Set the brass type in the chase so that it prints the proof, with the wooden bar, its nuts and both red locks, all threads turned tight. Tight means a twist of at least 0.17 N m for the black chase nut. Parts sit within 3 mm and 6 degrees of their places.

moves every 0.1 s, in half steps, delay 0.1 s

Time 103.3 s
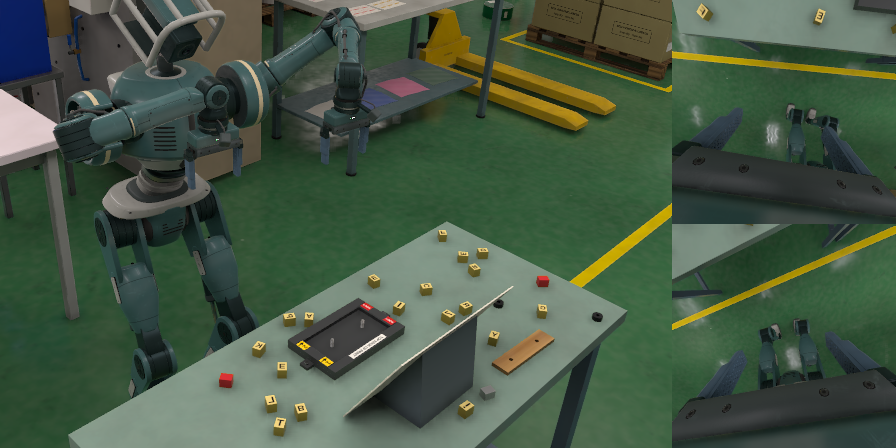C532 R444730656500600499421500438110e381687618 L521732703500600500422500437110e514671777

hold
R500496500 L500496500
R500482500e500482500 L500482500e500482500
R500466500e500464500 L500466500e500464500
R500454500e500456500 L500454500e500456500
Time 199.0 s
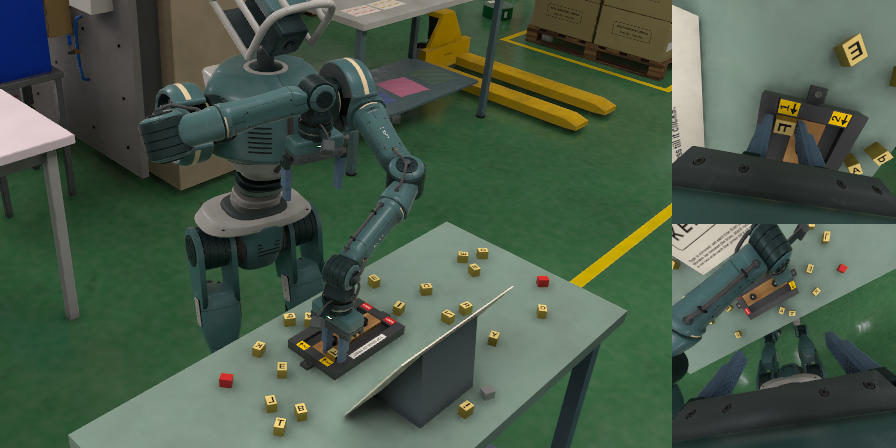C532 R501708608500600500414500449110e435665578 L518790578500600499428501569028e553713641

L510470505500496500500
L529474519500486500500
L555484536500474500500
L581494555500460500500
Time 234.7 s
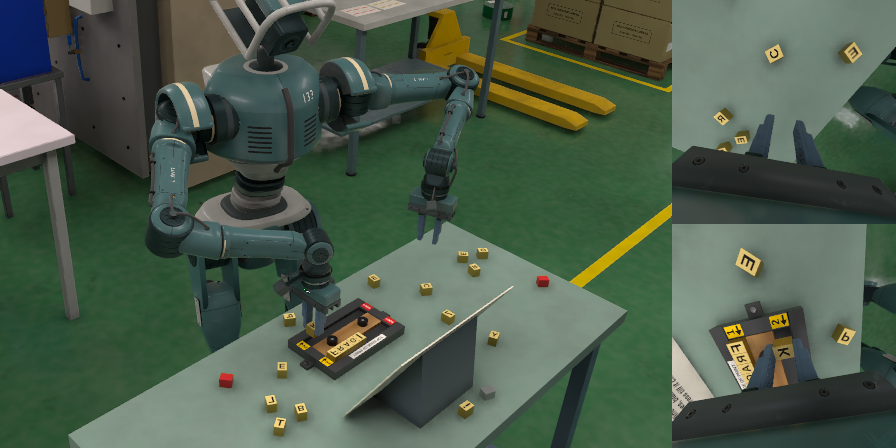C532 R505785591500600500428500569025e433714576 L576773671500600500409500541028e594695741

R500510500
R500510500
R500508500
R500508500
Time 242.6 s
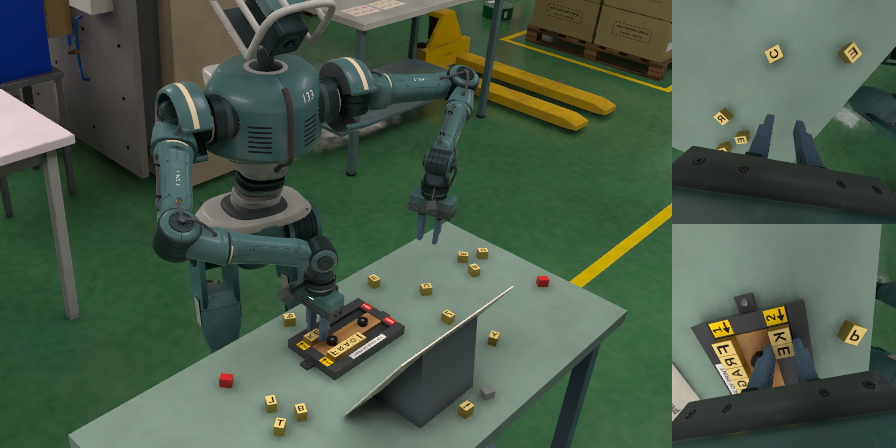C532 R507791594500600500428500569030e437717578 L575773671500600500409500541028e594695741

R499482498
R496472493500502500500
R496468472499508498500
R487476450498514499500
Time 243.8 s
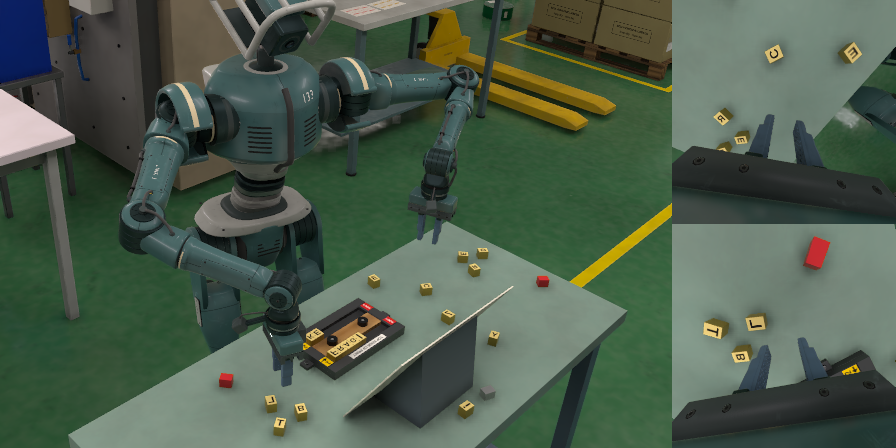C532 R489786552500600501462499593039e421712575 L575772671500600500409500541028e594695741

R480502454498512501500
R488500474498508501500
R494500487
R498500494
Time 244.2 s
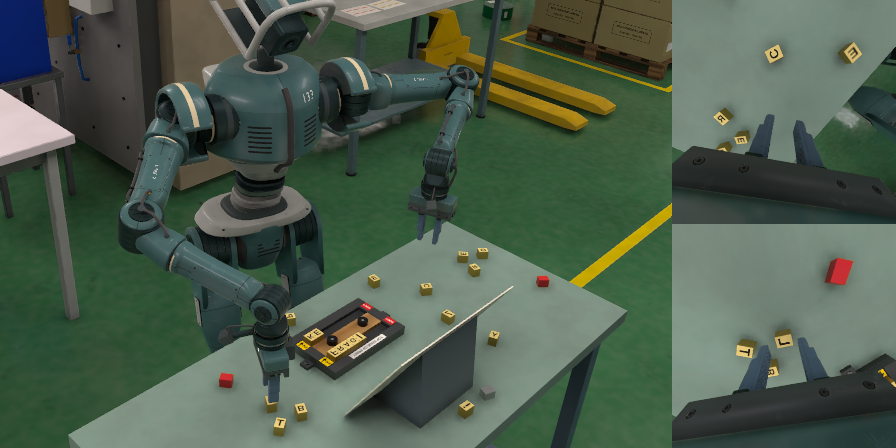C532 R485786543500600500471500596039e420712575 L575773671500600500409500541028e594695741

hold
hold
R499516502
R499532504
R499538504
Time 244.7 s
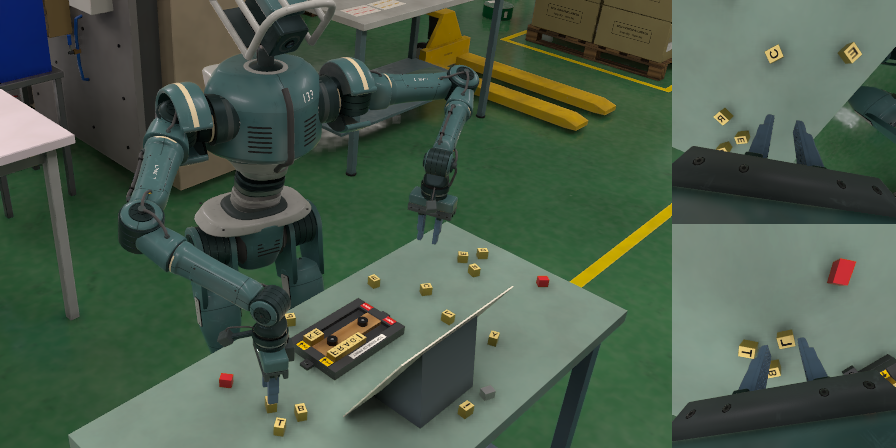C532 R485787542500600500471500596039e420712575 L575772671500600500409500541028e594695741

R500532500500500500478
R500520500
hold
hold
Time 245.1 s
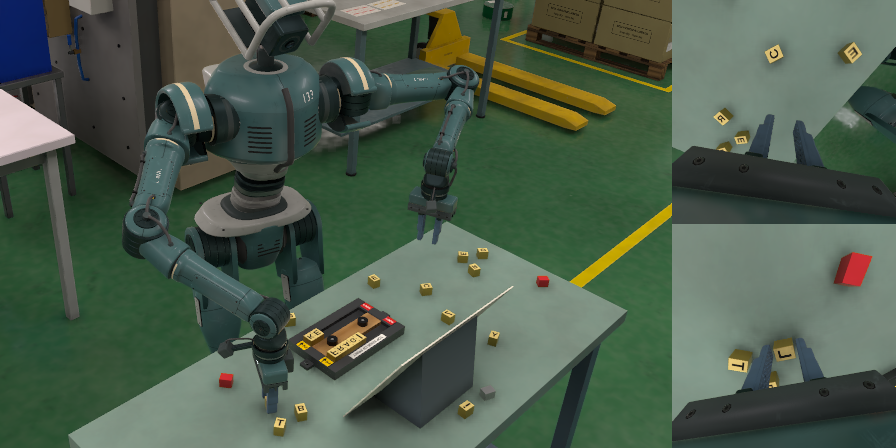C532 R484794543500600500471500596029e422715576 L575773671500600500409500541028e594695741

hold
hold
R500496500
R500480500
R501462502499502498500
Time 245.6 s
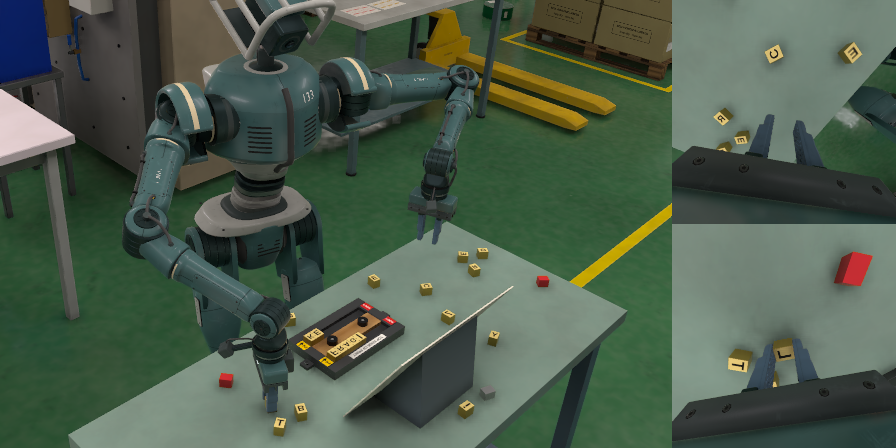C532 R484793543499600500471500596025e422715576 L575773671500600500409500541028e594695741

R507448508500512500500
R516446520502526499500
R534462536502550499500
R547484551501570502500
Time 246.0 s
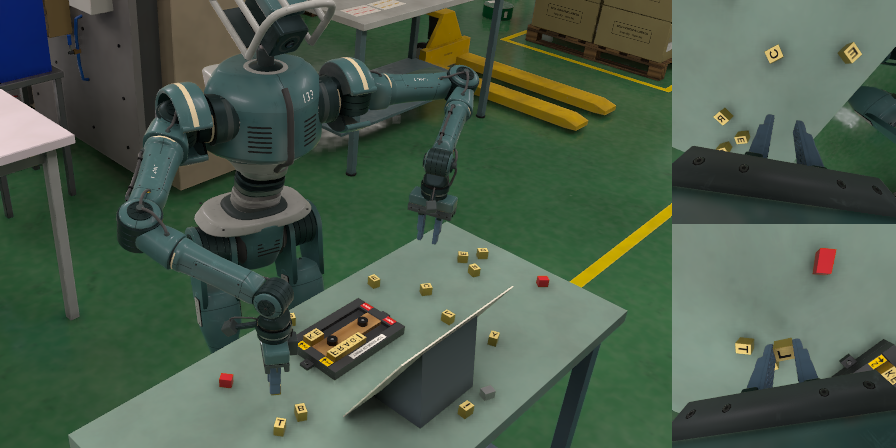C532 R487783546501600500486500599025e420711575 L575772671500600500409500541028e594695741

R558494560501582502500
R561498565502590499500
R560500568502592499500
R559500566502592501500e548510506
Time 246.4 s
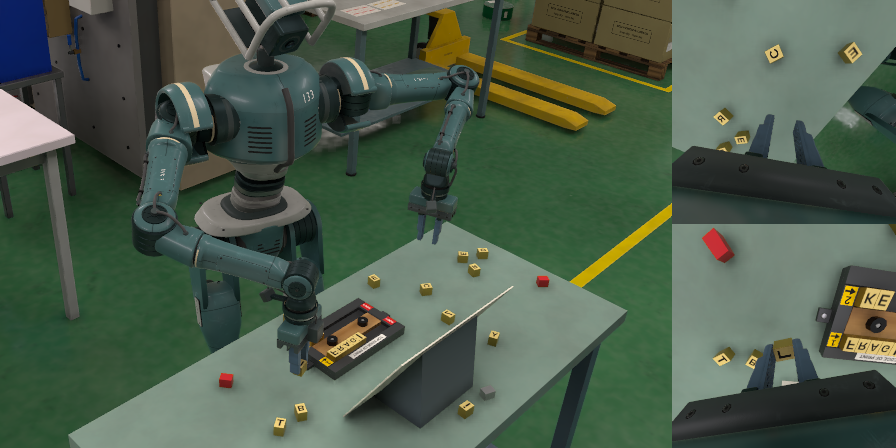C532 R500781559500600500547500588025e427713575 L575773671500600500409500541028e594695741

R561500565502592501500
R561500565501592502500
R562500567500594500500
R559498566502594499500
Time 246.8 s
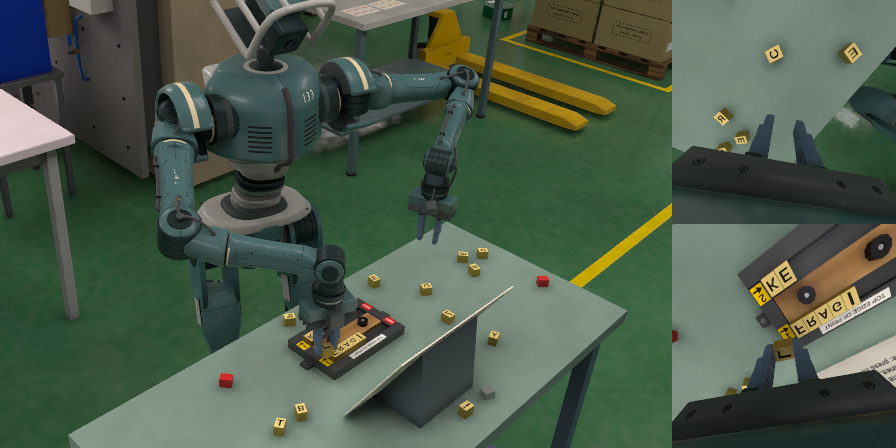C532 R514782574500600500593500537025e438716577 L575773671500600500409500541028e594695741

R560498568502592499500
R561500565501592502500
R558500562501588502500
R552500555502580499500
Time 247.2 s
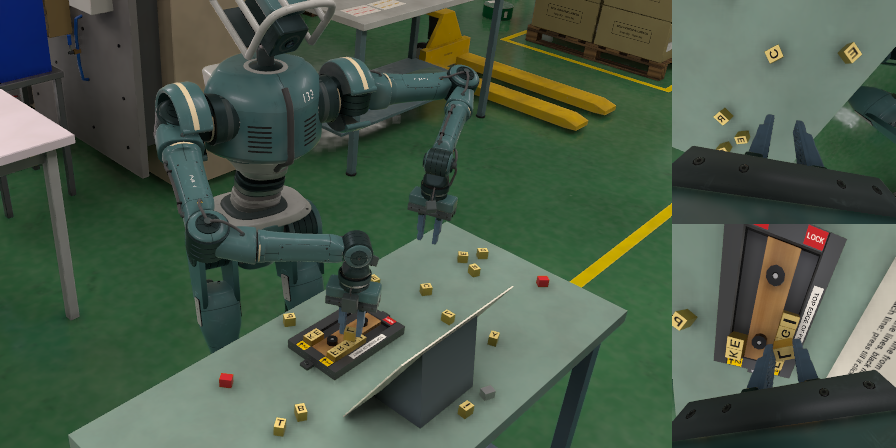C532 R527782588500600500595500469025e451720582 L575773671500600500409500541028e594695741

R540504544502564499500
R528512531500544500500
R515518516500522500500
R504524505500508500500
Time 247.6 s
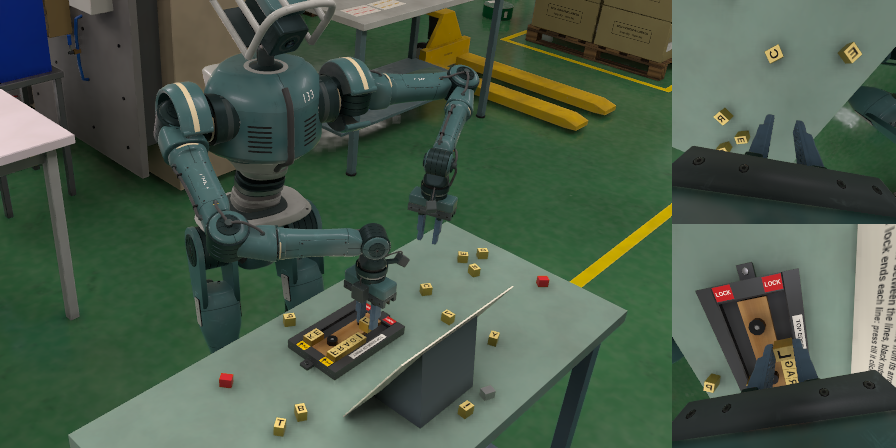C532 R535783597500600500574500433025e460723588 L575773671500600500409500541028e594695741

R500518500
R500508500
R500502500500500500500
hold
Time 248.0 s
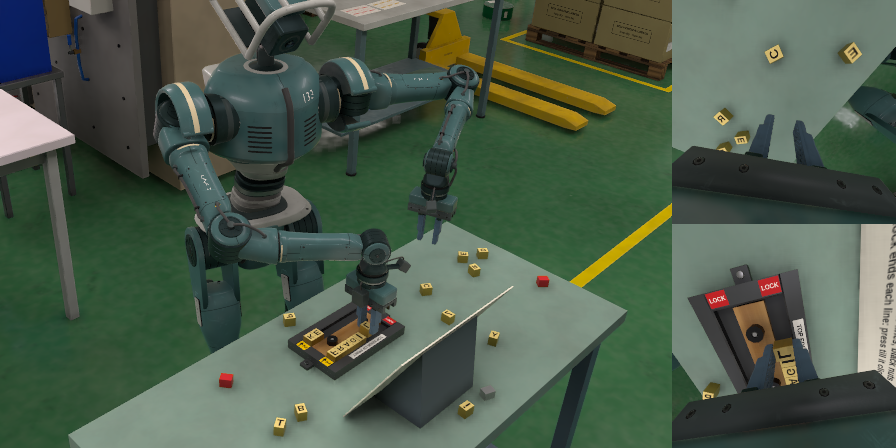C532 R535787597500600500573500431025e461725590 L575773671500600500409500541028e594695741

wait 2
R500502500
R502506499499502502500
R501510498
R499510498498500501500
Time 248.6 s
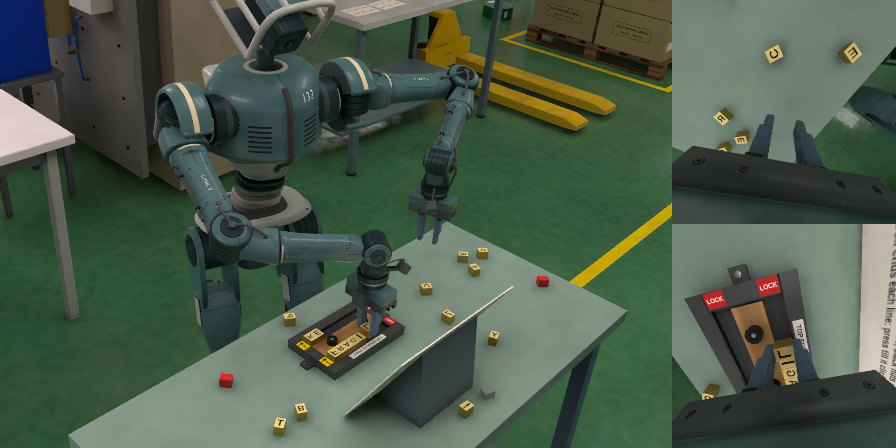C532 R535787597499600500572500431025e462725590 L575772671500600500409500541028e594695741

R496510499
R495508497
R495508497
R498508499
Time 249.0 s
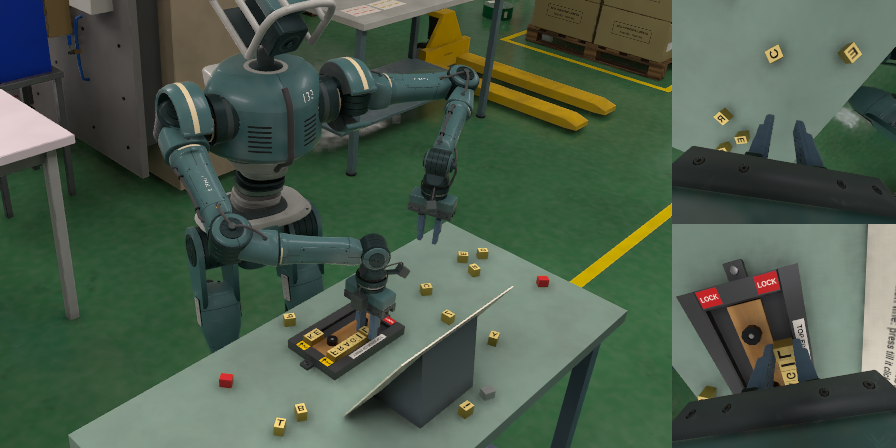C532 R535790596499600499572500431025e461726590 L575772671500600500409500541028e594695741

R498506499
R498504499
R500504500
hold
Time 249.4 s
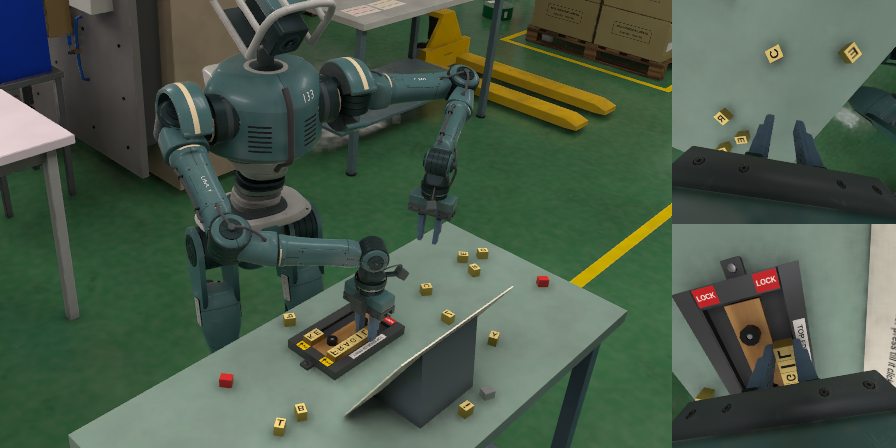C532 R535791596500600499572500431025e461727590 L575773671500600500409500541028e594695741

hold
R498502501502500499510
R498502499502500499503
R500500500500500500500 L498500499500502500511
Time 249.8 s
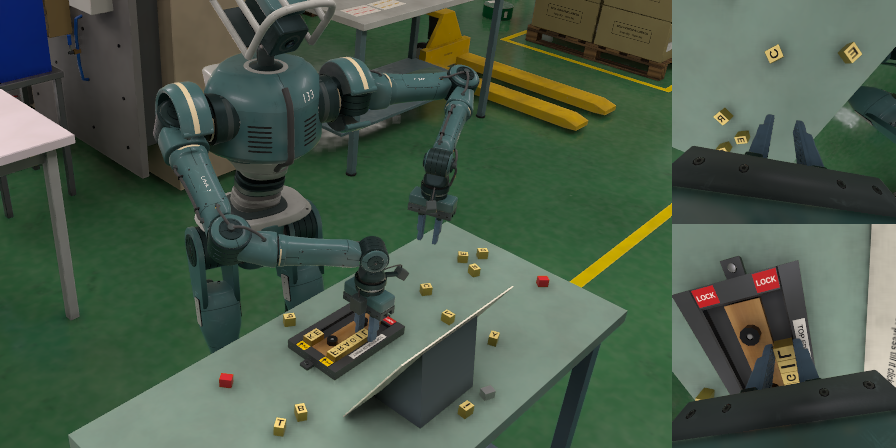C532 R534791596500600499572500431031e461727590 L575773671500600500409500541028e594695741

R500482500 L488504493500506500500
R496462499 L473512485500512500500
R474446495 L450520473500524500500
R448438493 L428528463500534500500
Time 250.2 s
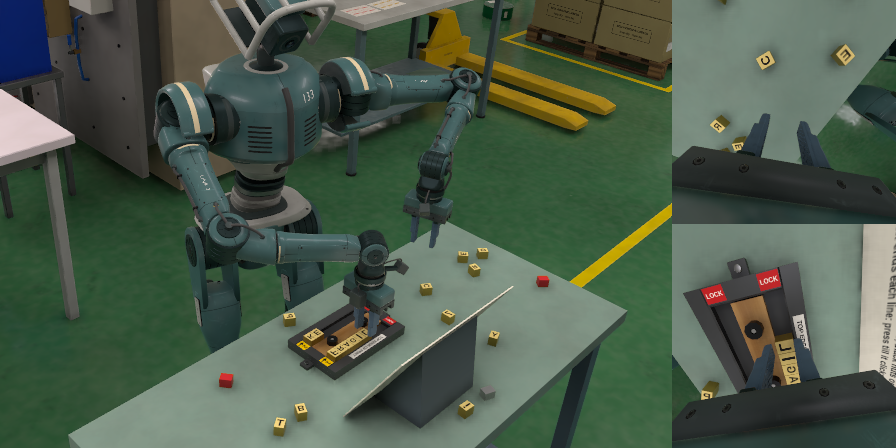C532 R533786596500600499572500431028e460725589 L571774669500600500412500548039e595695738

R416438490500498500500 L413534455500540500500
R392444489 L409536454500542500500
R381444486502498501500 L418532458500538500500e505530386
R379444486502496501500 L433526466500532500500e496526403
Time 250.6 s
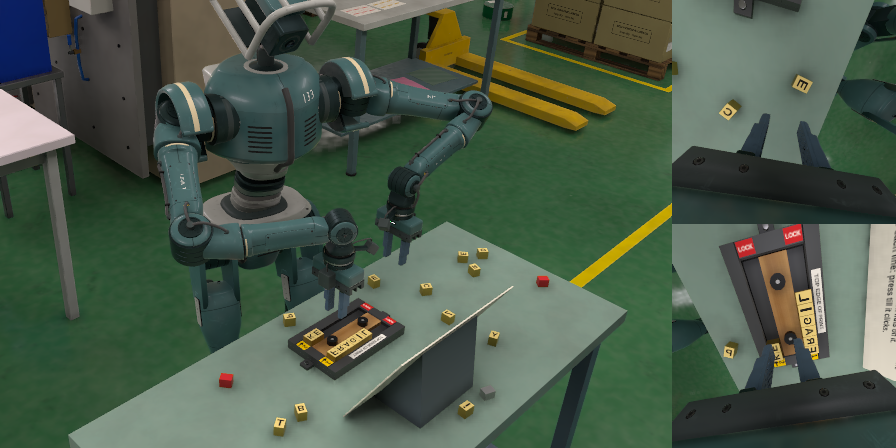C532 R514772594500600499573499431028e444721580 L552782659500600500431500572039e599702716

R379444486 L455518476500522500500
R379444488501498502500 L473510487500512500500
R378442489501496502500 L488504493498506501500
R379444486 L494502495
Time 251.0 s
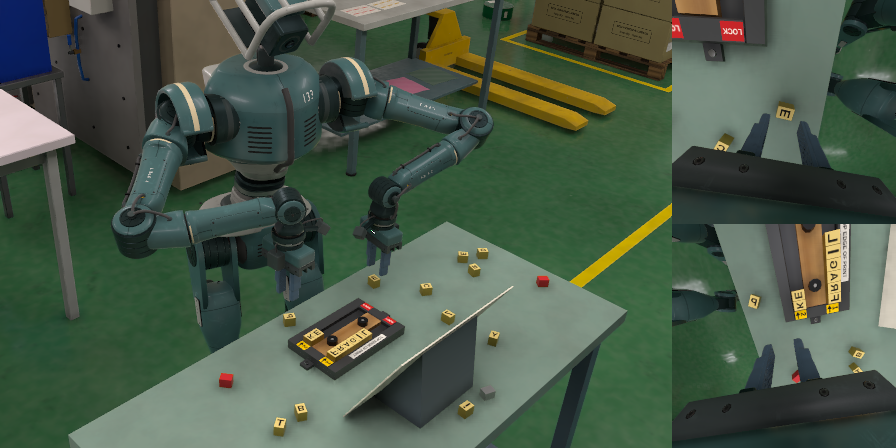C532 R487760591500600499574499433028e418715576 L544785655500600500442500581039e599707701

R379444486 L498502499
R379444486500498500500
R379444486500496500500
R381444488
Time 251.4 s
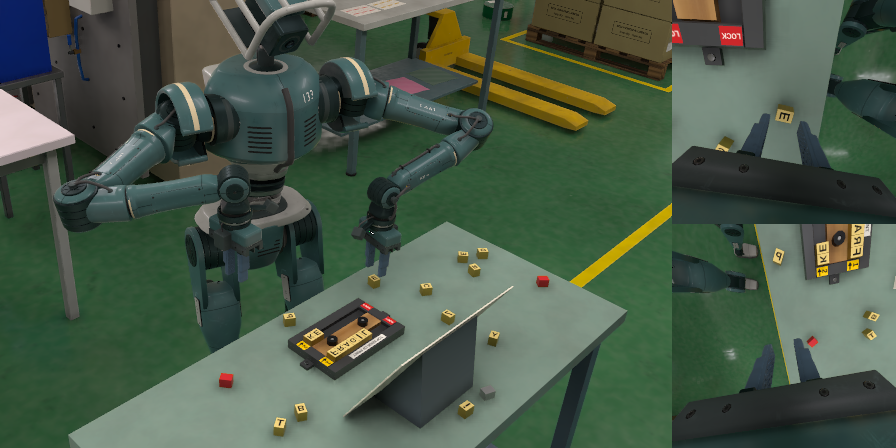C532 R460747588501600499575499434028e390706582 L543786654500600500442500582039e598707700

R392448489502498501500
R407456490
R434470490501498502500
R463482494
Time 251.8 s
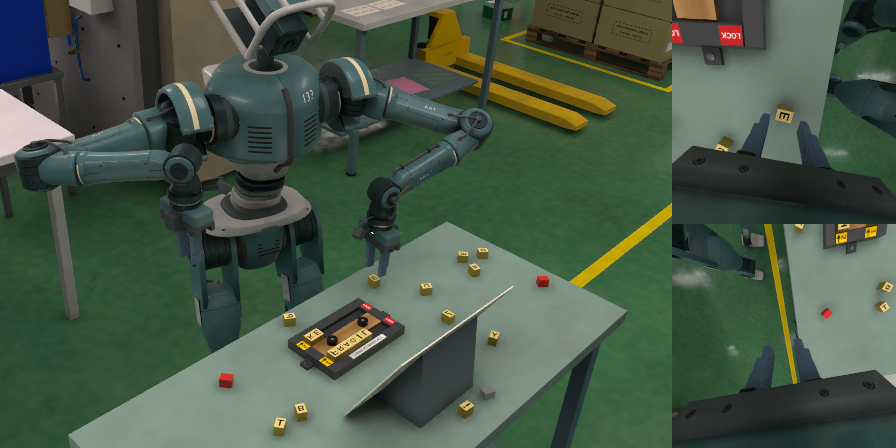C532 R438737586500600500576500435028e367694598 L543786654500600500442500582039e598707700

R482490497
R491496497
L500500500500502500500
hold
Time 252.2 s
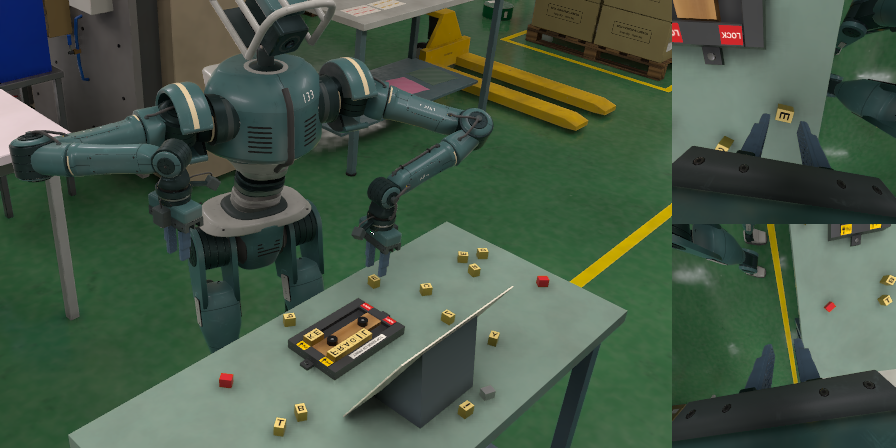C532 R434735586500600500577500436028e363692603 L543786654500600500442500582039e598707700

hold
L499516498500502500500
L498534499500504500500
L498538499500504500500
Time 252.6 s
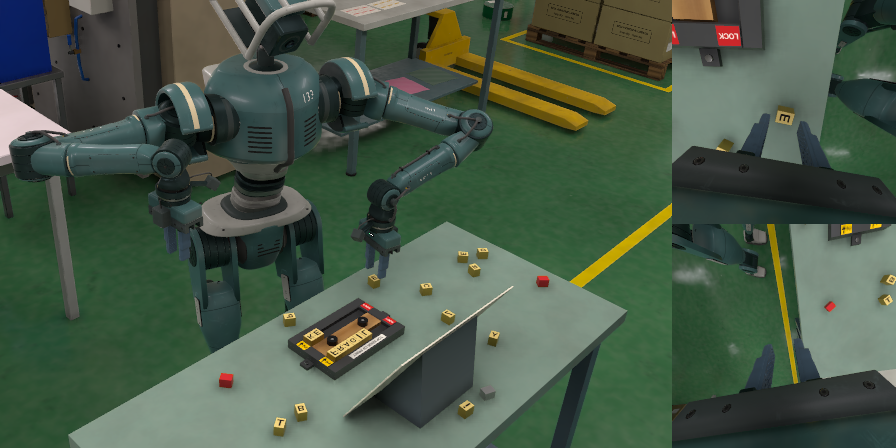C532 R434735586500600500577500436028e363692603 L543788654500600500444500583039e598708700

L499532498500502500477
L500518500
hold
L500502500
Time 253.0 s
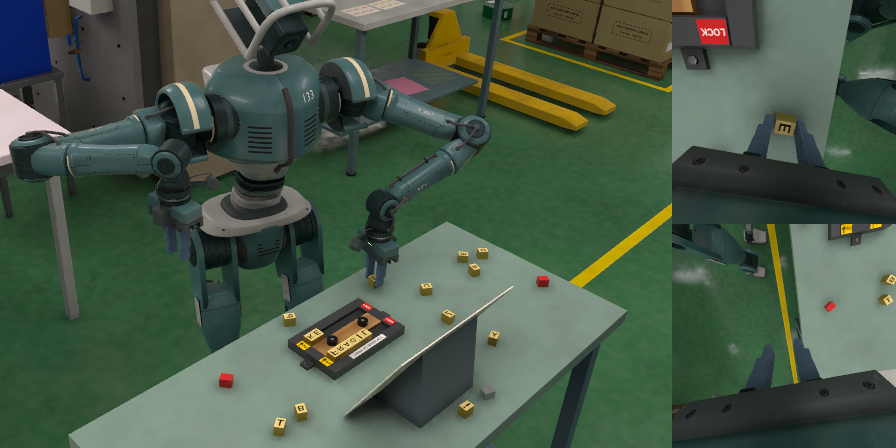C532 R435735586500600500577500436028e363692603 L543794654500600500445500584026e597711698

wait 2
R500500500 L500498500
L500482500
L499462498
L495448489
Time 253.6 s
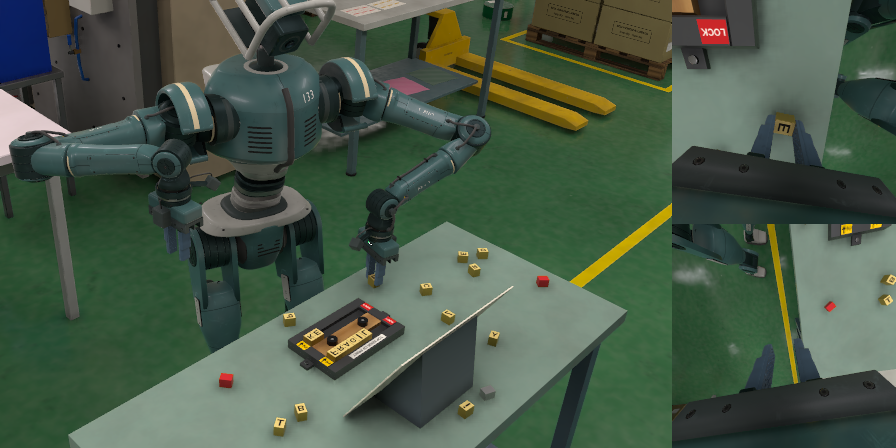C532 R435735586500600500577500436028e363692603 L543792654500600500445500583025e597711699

L486442475500498500500
L471460446500494500500
L456484417500490500500e475502403
L446496395500488500500
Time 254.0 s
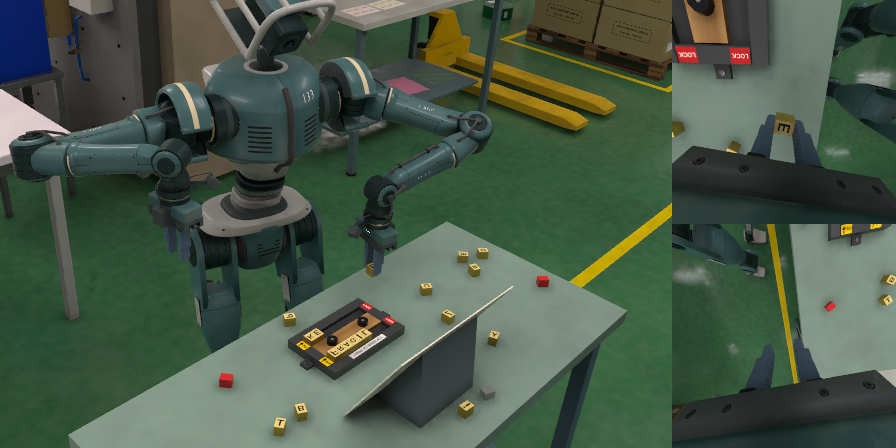C532 R435735586500600500577500436028e363692603 L539782648500600500443500582025e597707692

L439498387500486500500
L436500385500486500500
L439500387500486500500
L442500392498488501500
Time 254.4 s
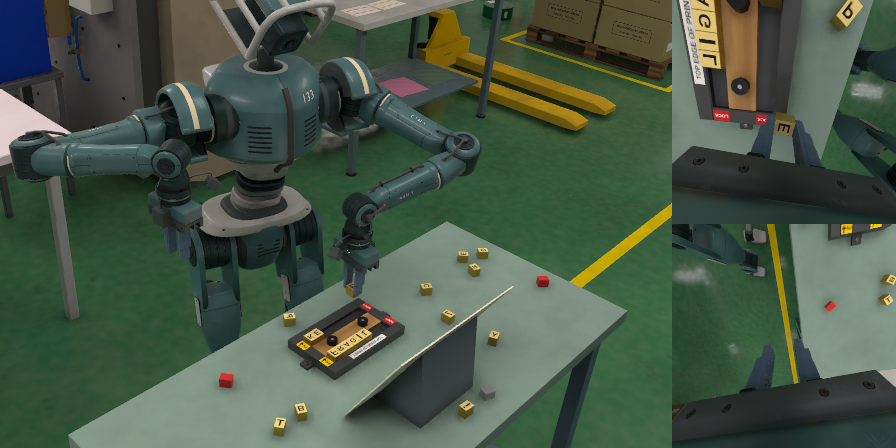C532 R435735586500600500577500436028e363692603 L526781623500600501435500576025e585710667

L447500401498488501500e431504429
L460506424498490501500e443502448
L474510447498494501500
L488520472
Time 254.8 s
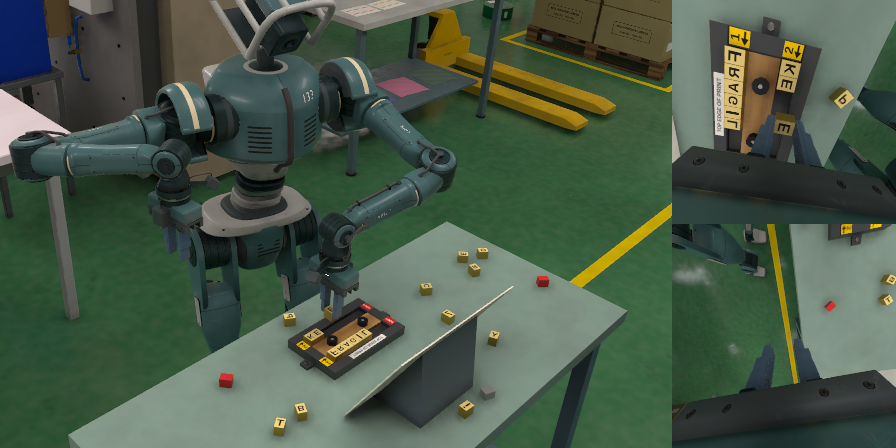C532 R434735585500600500577500436028e363692603 L515782602500600501428500570025e570712651

L497524490
L502520499
L502510501
hold
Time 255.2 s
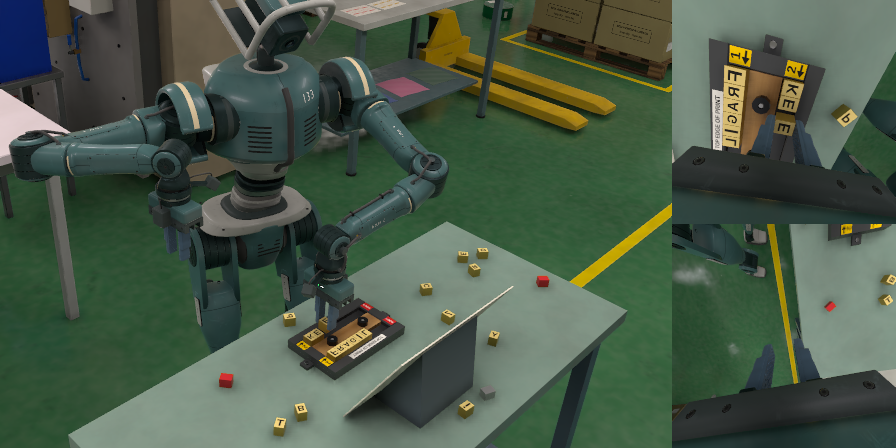C532 R435735586500600500577500436028e363692603 L513786599500600500428500569025e567715650

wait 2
L500500500
L498502499
L497504497
L498508499
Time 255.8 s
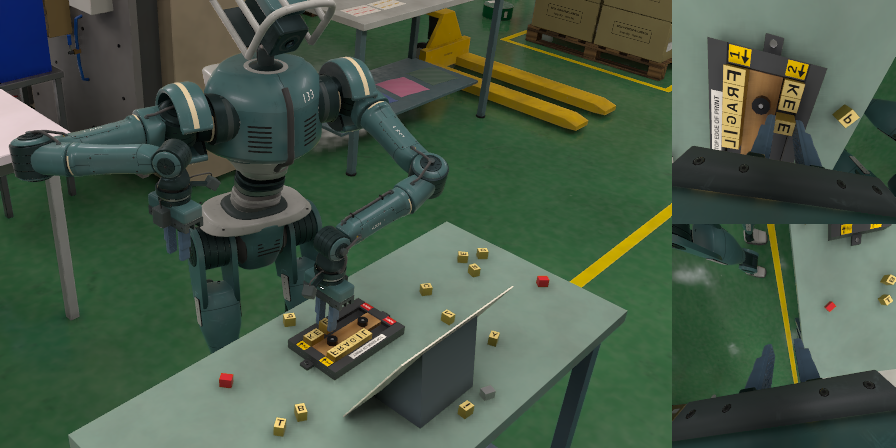C532 R435735586500600500577500436028e363692603 L513787599500600500428500569025e566715650

L498510499
L497510497
L498508494
L497508497
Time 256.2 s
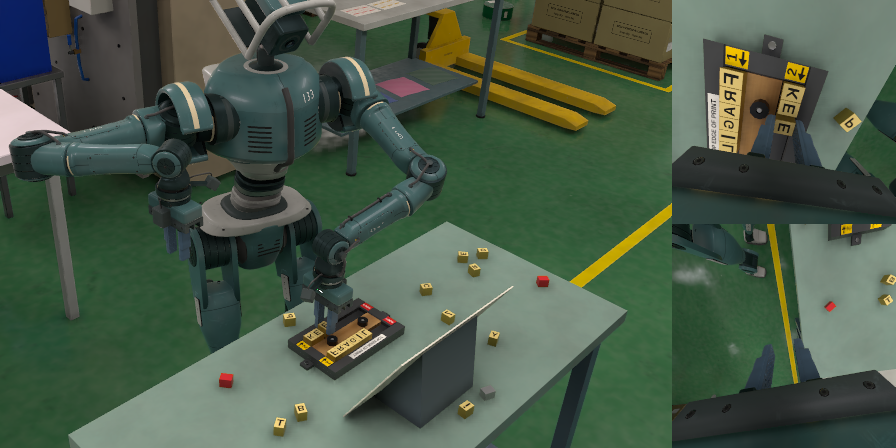C532 R435735586500600500577500436028e363692603 L513789598500600500428500569025e565716649

L499508496
L499508496
L499504498
hold
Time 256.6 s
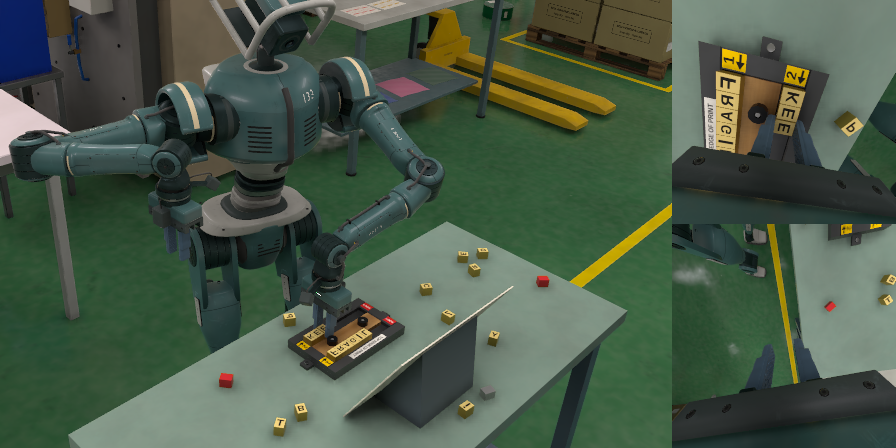C532 R434735586500600500577500436028e363692603 L512790598500600500428500569025e564717649

hold
hold
L499500498500500500510
L499500498500500500503
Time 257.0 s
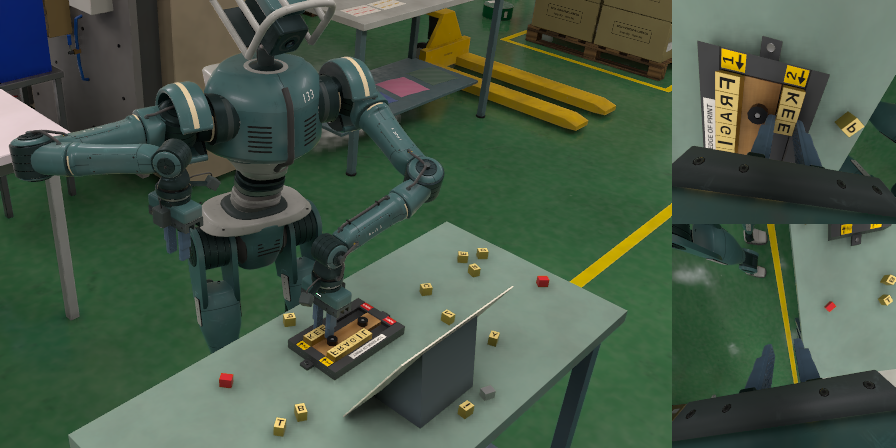C532 R435735586500600500577500436028e363692603 L512791598500600500428500569025e564717649

L503492495498500499510
L505478494
L499468498498490499500
L494462502498474499500
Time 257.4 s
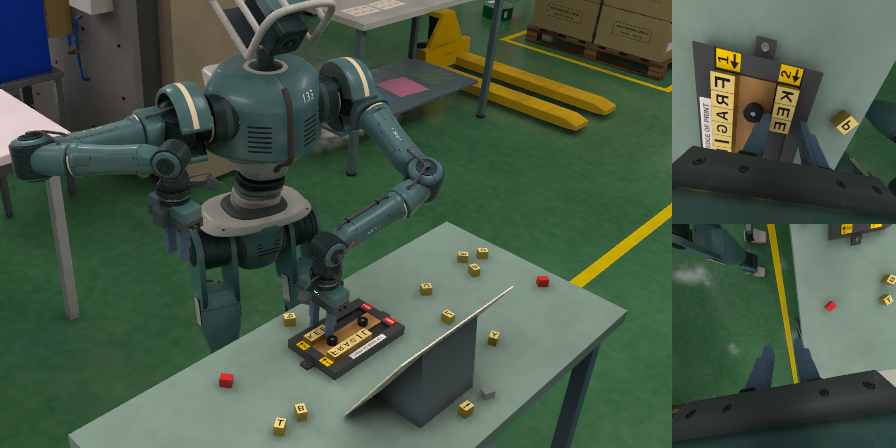C532 R434735586500600500577500436028e363692603 L511789599500600501428499569037e564717649

L477474515500458500500
L459494529500440500500e490508495
L448502536502426499500
L447502539502420499500
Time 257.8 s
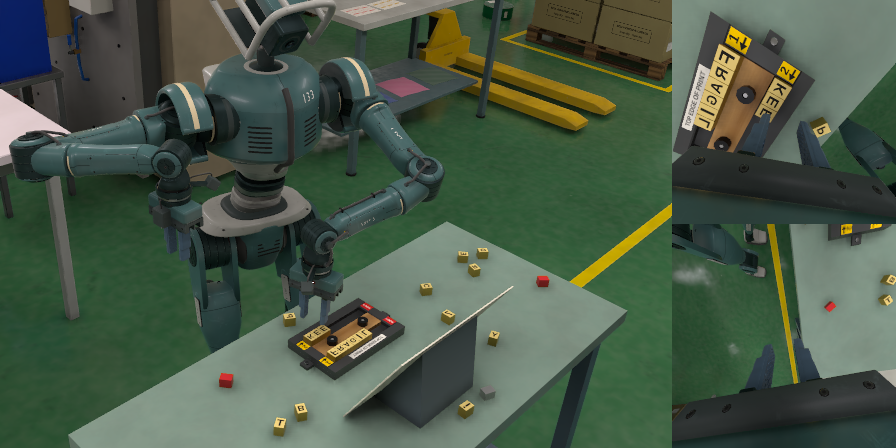C532 R435735586500600500577500436028e363692603 L505785603500600500407500537039e564716648

L450502536500424500500
L457502530500434500500
L467502522500450500500
L479500515500468500500
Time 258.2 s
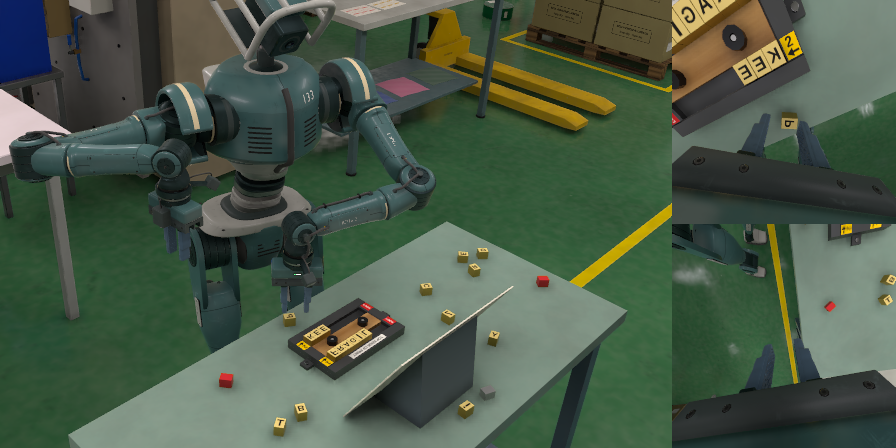C532 R435735586500600500577500436028e363692603 L494785610500600500401500485039e560722648

L488500510502482499500
L495500504500492500500
L498500501
hold
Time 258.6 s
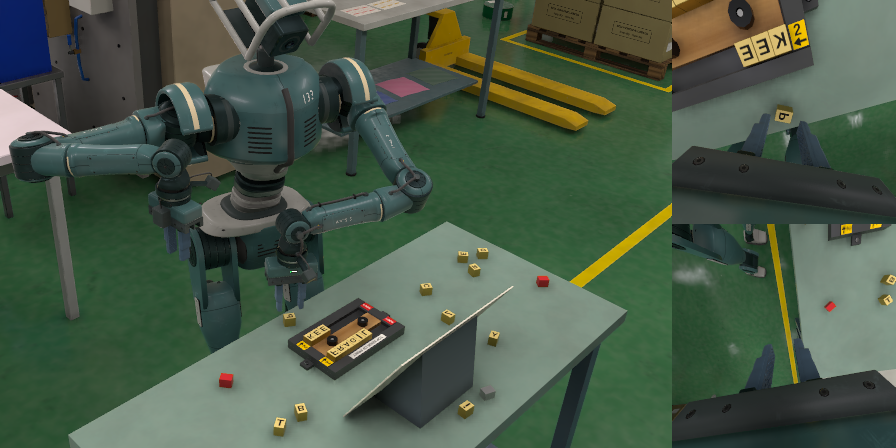C532 R435735586500600500577500436028e363692603 L492785612500600500404500473039e558724648

hold
L500518500
L500536500
L499538502e495512504
L498532501500500500478e495508504
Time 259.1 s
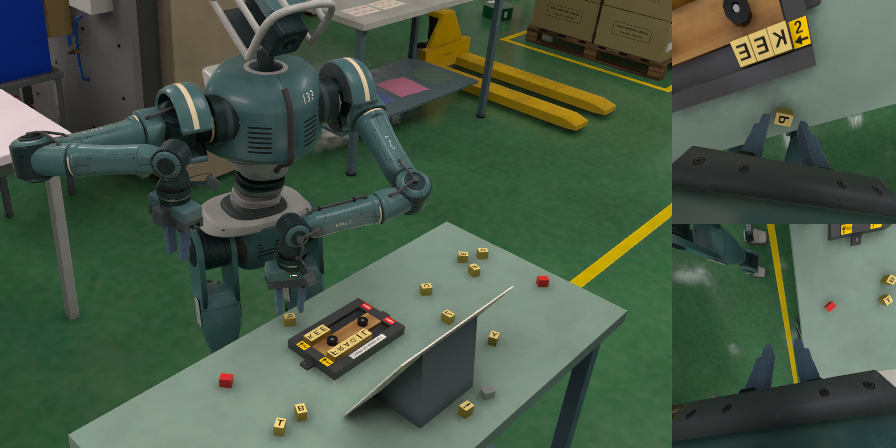C532 R435735586500600500577500436028e363692603 L492789612500600500404500473039e557726649

L500520500e497506503
hold
hold
hold
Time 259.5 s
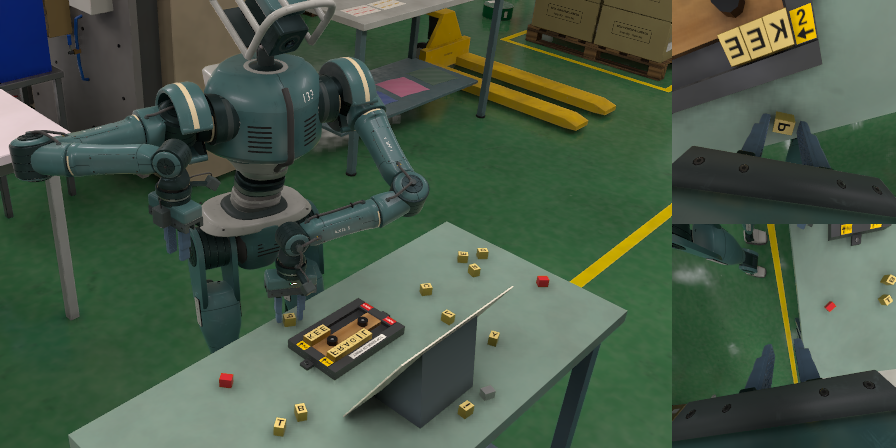C532 R435735586500600500577500436028e363692603 L492794612500600500404500473036e557727649

hold
hold
hold
L499496498
L499484498
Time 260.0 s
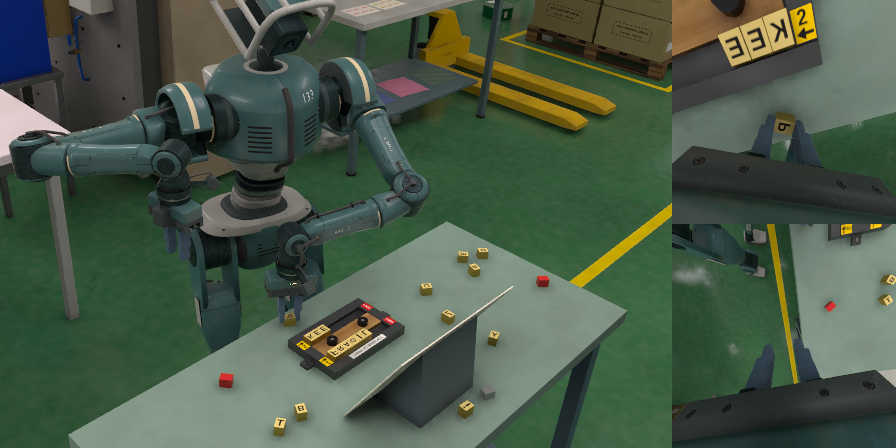C532 R434735586500600500577500436028e363692603 L492794612500600500404500473025e557727649

L502468499
L508450498500508500500
L517442495500520500500
L532458488500540500500
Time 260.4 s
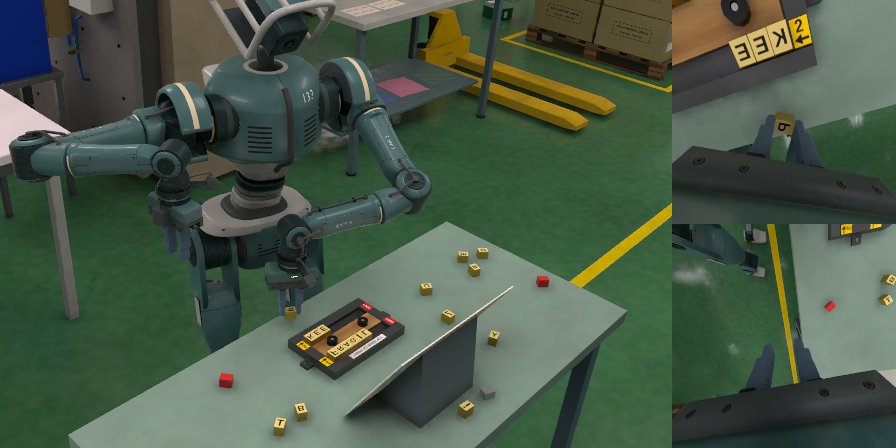C532 R434735586500600500577500436028e363692603 L493787611500600499403500475025e558724648

L549480481500558500500
L560492478500572500500
L568498475500580500500e537466512
L564500477500576500500
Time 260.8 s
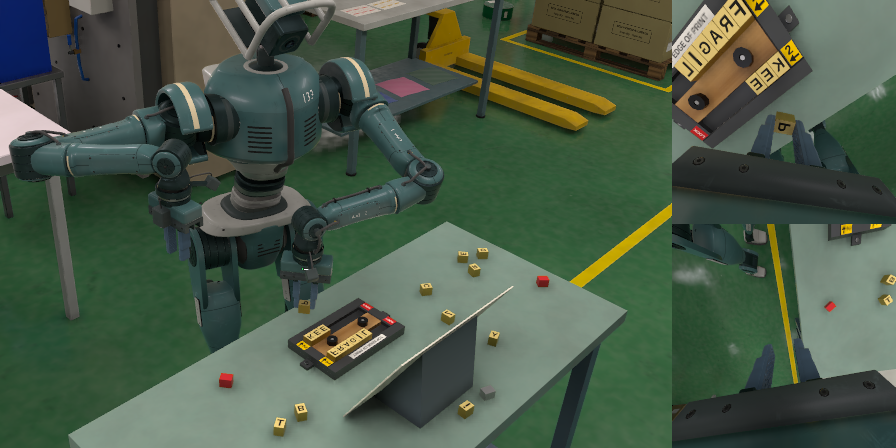C532 R435735586500600500577500436028e363692603 L503781608500600500401500516025e565718650

L556500479500568500500
L543506485500552500500
L528514489499536498500
L515520493498520499500
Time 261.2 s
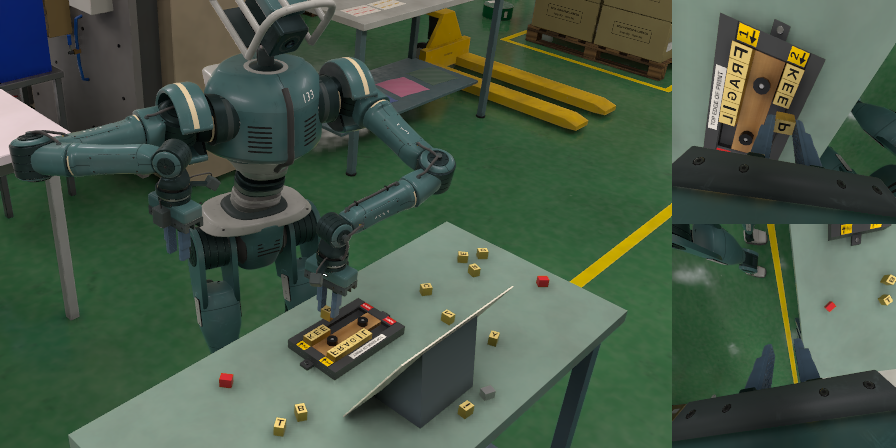C532 R435735586500600500577500436028e363692603 L515781603500600501422499562025e571713652

L504524499
L500516500
L500506500
L500502500
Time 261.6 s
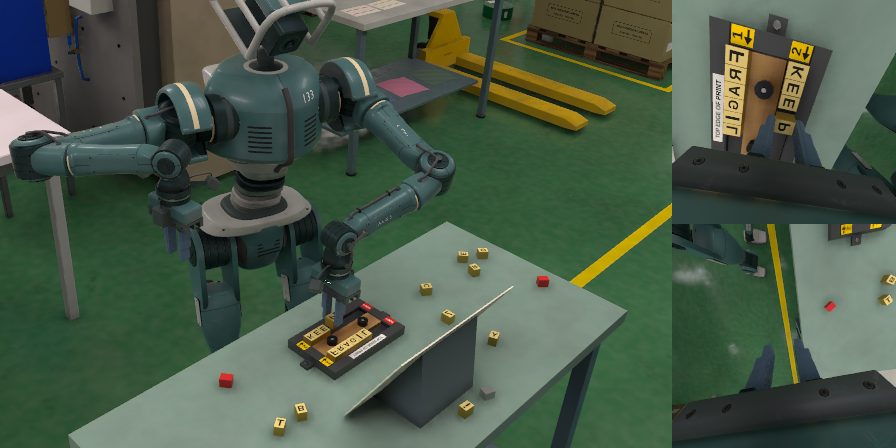C532 R435735586500600500577500436028e363692603 L517786603500600500427500569025e571715653

hold
hold
hold
L498500501
L498504499
